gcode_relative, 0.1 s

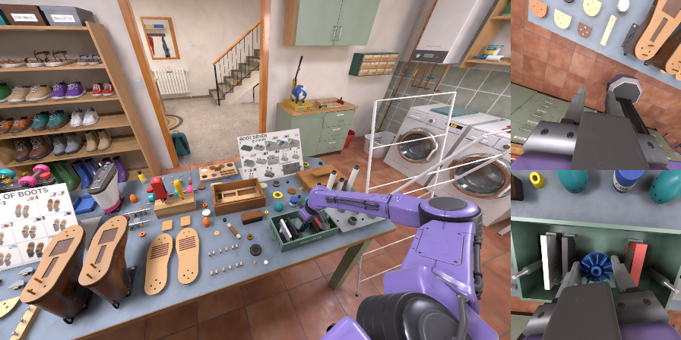R 460 -497 57, 20 1 -98, 4 -100 0, 55. L 514 530 368, 0 0 -100, 0 -100 0, 38. Base. Camera 126 -44 744, 69 -41 -59, -50 -86 0

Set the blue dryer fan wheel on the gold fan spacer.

T1 G91 G1 X-0.2 Y-0.1 Z-3.3 A0.0 B0.0 C0.0 S45.1
